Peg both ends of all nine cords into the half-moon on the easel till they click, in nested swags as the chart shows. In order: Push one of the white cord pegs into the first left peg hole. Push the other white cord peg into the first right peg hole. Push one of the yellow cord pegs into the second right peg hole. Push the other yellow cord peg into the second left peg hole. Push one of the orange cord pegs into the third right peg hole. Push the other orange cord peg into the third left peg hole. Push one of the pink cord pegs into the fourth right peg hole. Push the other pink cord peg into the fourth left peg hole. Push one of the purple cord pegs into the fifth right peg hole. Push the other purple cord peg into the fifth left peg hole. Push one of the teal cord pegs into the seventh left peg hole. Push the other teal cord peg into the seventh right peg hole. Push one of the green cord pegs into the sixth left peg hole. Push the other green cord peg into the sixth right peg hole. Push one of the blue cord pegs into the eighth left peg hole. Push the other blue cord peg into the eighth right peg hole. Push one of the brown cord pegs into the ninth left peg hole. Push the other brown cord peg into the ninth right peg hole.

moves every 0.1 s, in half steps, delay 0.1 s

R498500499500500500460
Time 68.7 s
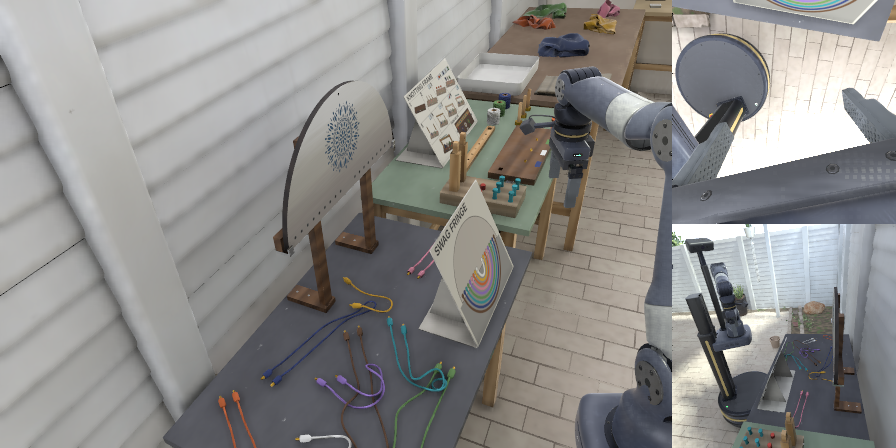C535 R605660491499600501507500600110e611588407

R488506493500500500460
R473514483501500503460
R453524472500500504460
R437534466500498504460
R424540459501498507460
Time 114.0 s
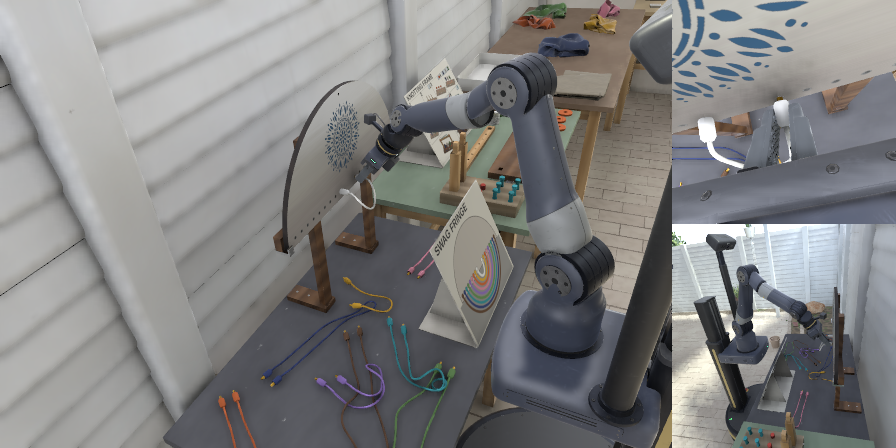C535 R497678555447579530550500587013e572592476

R488500507
R488500507
R488500507
R487500506
hold
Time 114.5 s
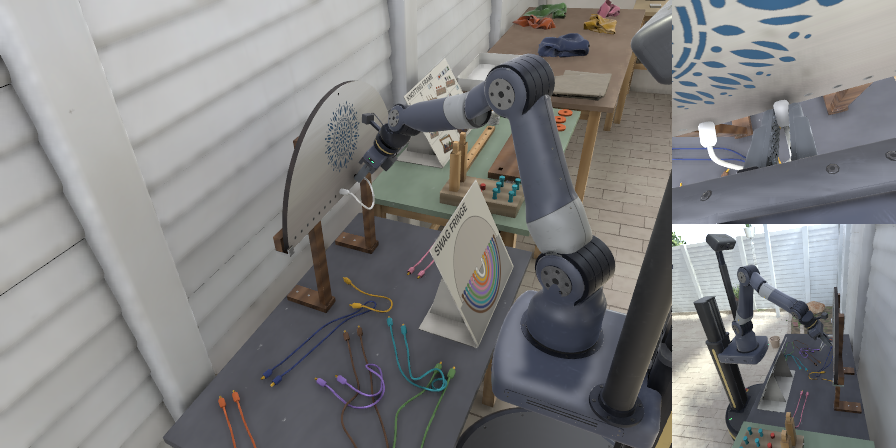C535 R496678555447579530550500587013e571593477

R489500506
R493500503
R498500501
R502500499
R503500497
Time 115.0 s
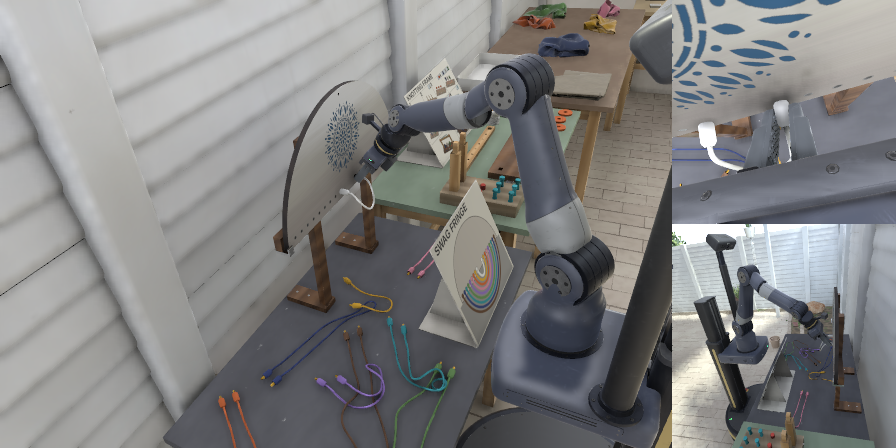C535 R496678555446579531550500587013e571593476

hold
hold
R502498499
R502498499500498500510
R502498499500498500506
R502498499500500500500
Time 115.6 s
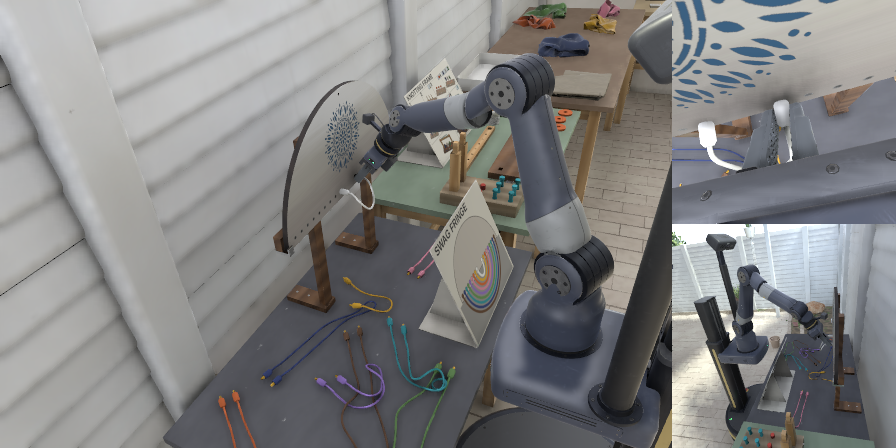C535 R496678555446578530549500587019e572593476

hold
hold
R506494498
R511486494
R517476486
R524472476500500500508
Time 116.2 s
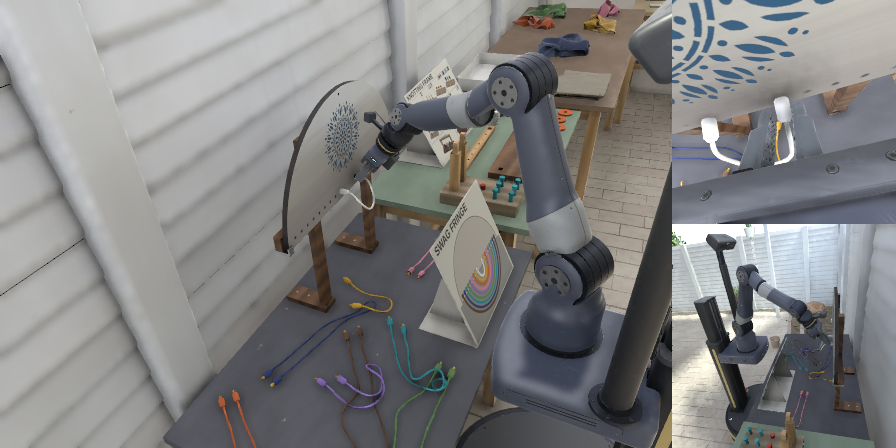C535 R497676554446579530550500587019e573592475

R531488452
R532512431
R520544425
R504570435
R493586447499496498500
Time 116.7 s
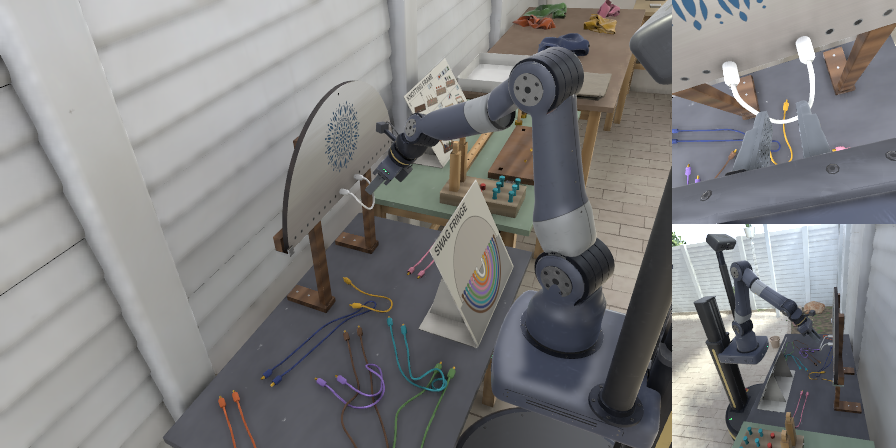C535 R503680539446578531550500587027e579587465

R486592454499490496500
R485594458498486494500
R483594460497482493500
R480594462498480491500
R480594462498478491500
